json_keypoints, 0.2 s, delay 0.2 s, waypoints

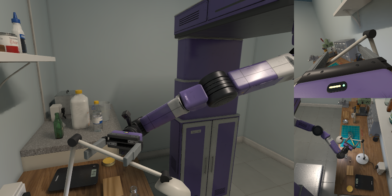R 304 -754 331, 82 -56 7, -56 -83 -2, 110. Camera 731 -765 589, -93 28 -22, 29 96 0
{"arm": {"points": [205.4, -685.9, 323.1, 340.9, -699.9, 332.4, 267.6, -807.2, 329.7]}}

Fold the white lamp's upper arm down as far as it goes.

{"arm": {"points": [164.9, -656.3, 323.7, 299.0, -670.8, 344.8, 228.5, -777.0, 319.1]}}
